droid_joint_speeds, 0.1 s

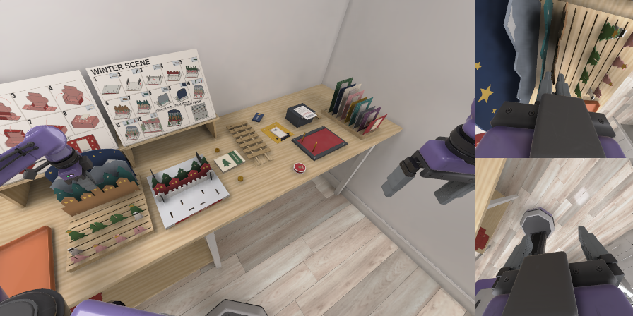R joints 170 65 30 118 -22 -114 75, 400 -320 360, 0 0 -100, 0 -100 0, 94. L joints 68 91 104 88 -59 -99 -24, 425 584 144, 0 0 -100, -78 -62 0, 13. Torso joints 786. Base. Camera 128 13 701, 67 11 -74, 16 -99 0

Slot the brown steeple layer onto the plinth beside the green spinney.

[0.00, 0.00, 0.00, 0.00, 0.00, 0.00, 0.00, 0.00, 0.00, 0.00, 0.00, 0.00, 0.00, 0.00, 0.00, 0.86, 0.000, 0.000, 0.000, 0.00]
